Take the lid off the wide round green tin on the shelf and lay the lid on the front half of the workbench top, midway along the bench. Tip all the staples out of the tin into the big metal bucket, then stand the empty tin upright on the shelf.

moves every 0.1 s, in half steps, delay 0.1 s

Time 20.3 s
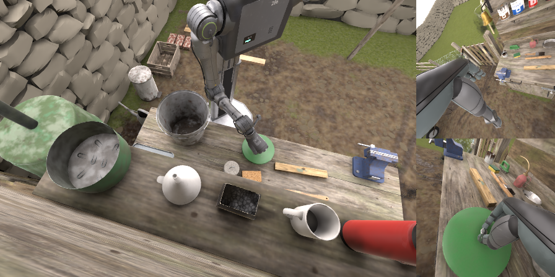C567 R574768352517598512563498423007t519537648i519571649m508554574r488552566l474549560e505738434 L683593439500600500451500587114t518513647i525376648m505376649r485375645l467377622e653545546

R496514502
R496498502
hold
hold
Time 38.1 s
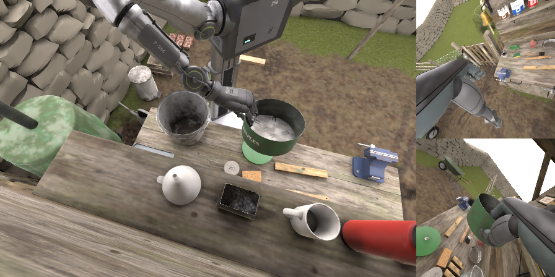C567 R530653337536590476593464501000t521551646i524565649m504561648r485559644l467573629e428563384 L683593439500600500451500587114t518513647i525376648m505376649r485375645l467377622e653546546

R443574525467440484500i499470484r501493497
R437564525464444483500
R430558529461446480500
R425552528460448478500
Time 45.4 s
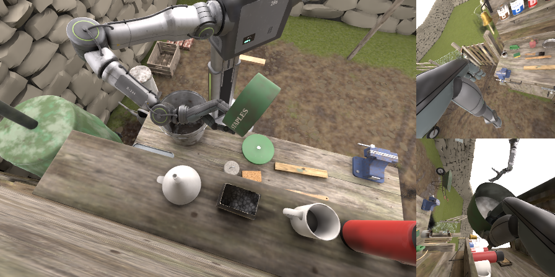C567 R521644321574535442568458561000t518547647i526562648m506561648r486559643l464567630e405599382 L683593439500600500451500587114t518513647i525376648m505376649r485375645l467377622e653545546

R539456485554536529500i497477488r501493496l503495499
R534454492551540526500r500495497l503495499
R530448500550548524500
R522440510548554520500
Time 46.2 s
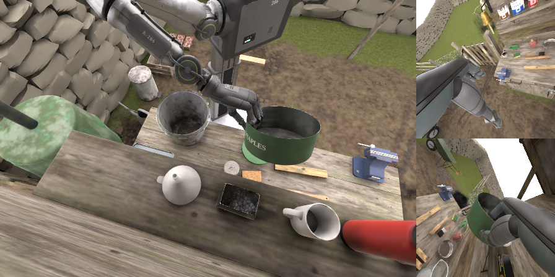C567 R529632320530581450593463496000t519548646i525564649m506561648r486558642l466565630e423564388 L683593439500600500451500587114t518513647i525376648m505376649r485375645l467377622e653545546

R447424543532578503500
R437428541526578500500
R430432539521578497500r500497498l503496498
R424438540515580495500
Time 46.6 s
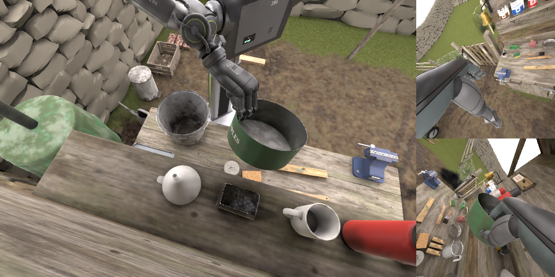C567 R521622326508591459583471452000t519549646i526564649m506561648r487558642l467565630e422558400 L683593439500600500451500587114t518513647i525376648m505376649r485375645l467377622e653545546

R417442539511580495500
R409448537508582494500r500497499l502497499
R403452532507582495500
R398458527504582494500
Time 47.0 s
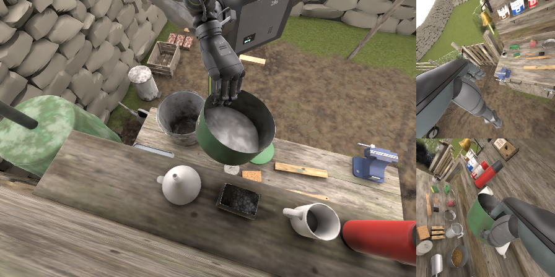C567 R507614333494595468552476418000t519549646i526564649m506561648r486558642l468565630e420555410 L683593439500600500451500587114t518513647i525376648m505376649r485375645l467377622e653545546

R394466518500582496500
R391474506496582495500
R388484492494582496500
R386492478491582495500
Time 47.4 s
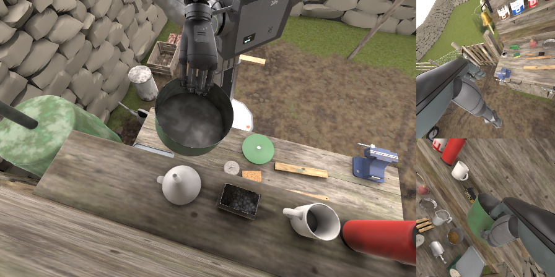C567 R490609337485596476510478403000t519549646i526564649m506561648r486558642l468566630e419555415 L683593439500600500451500587114t518513647i525376648m505376649r485375645l467377622e653545546

R384500464489582496500
R383508453488582497500
R382514445486582497500
R381522437486580497500
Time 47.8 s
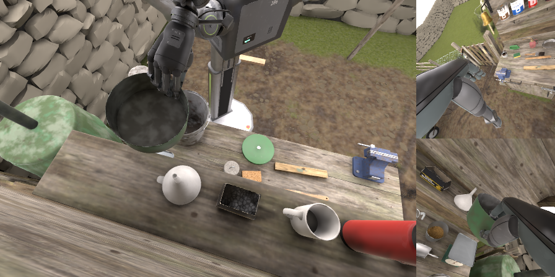C567 R472609332480596482465475410000t519549646i526564649m506561648r486558642l468566630e417559409 L683593439500600500451500587114t518513647i525376648m505376649r485375645l467377622e653545546

R377530429483580496500
R377540423483578496500
R380552415483570496500
R395558415484556498500
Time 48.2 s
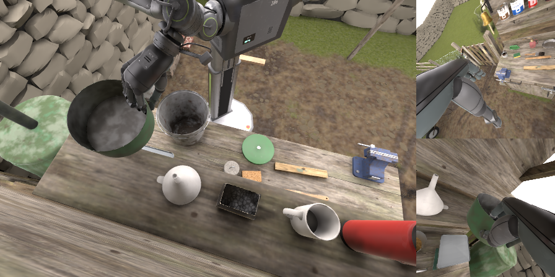C567 R450615320476596486425473440000t519549646i526564649m506561648r486558642l468566630e415569395 L683593439500600500451500587114t518513647i525376648m505376649r485375645l467377622e653545546

R421558419487536501500
R448550431493520503500t495538479i497473486r501498499l502496498
R470538447
R487524464
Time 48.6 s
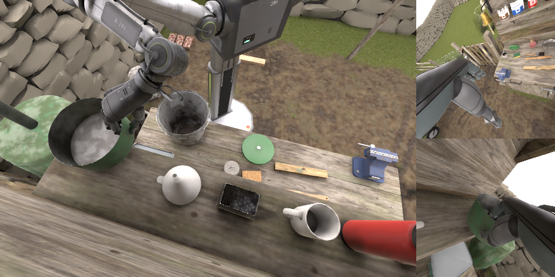C567 R438624308476596487414472457000t519549646i526564649m506561648r486558642l469566630e417570390 L682593439500600500451500587114t518513647i525376648m505376649r485375645l467377622e653545546

Ri498472485r500499500l500498499
hold
R497498499497498503500
hold
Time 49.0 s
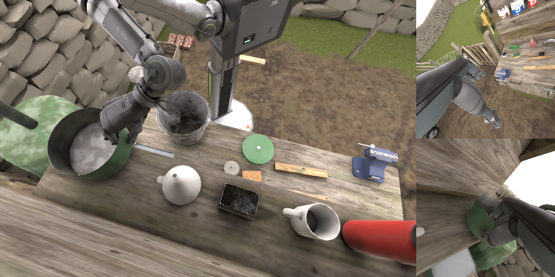C567 R437627303475596486414471458000t519549646i525564649m506561648r486559643l469566629e421566388 L683593439500600500451500587114t518513647i525376648m505376649r485375645l467377622e653545546

R497496503497498503500
hold
R500494504498500505500
R502494505
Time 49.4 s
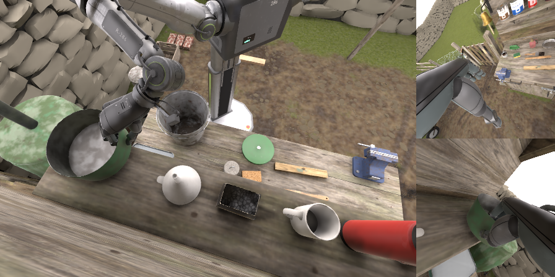C567 R436628302474596485414471458000t519549646i525564649m506561648r486559643l469566629e420567388 L682593439500600500451500587114t518513647i525376648m505376649r485375645l467377622e653545546

hold
hold
hold
R498496501497500503500
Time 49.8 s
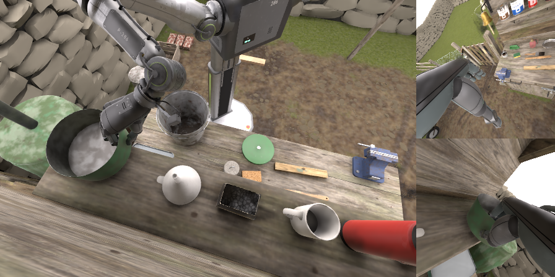C567 R437628302473595485414470458000t519549646i525564649m506561648r486559643l469566629e421566388 L683593439500600500451500587114t518513647i525376648m505376649r485375645l467377622e653545546

R498498496
R498500495496500502500
R499500494
R501498493496500502500l500496499
